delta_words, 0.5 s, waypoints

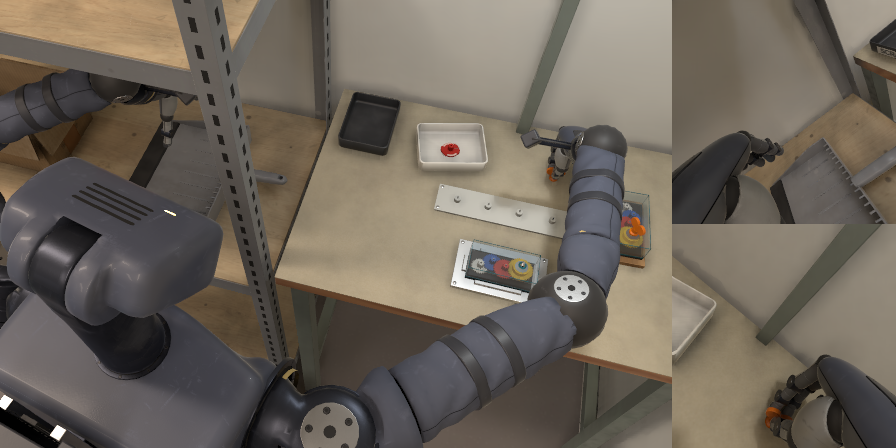R 411 955 715, 0 100 0, 22 0 97, 1, tips 15 39 124, 24 54 126, 6 55 125, -10 40 63, -21 39 57. L -289 882 784, 0 100 0, -28 0 -96, 96, tips 15 12 123, 21 -106 124, 4 -106 125, -13 -107 122, -28 -104 102. Camera 982, 0 85 53, 100 0 0

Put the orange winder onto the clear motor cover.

R left 12 up 65 near 25 ccw 11 close 1t502512496i499493497m500494497r500500494l500501496 L right 0
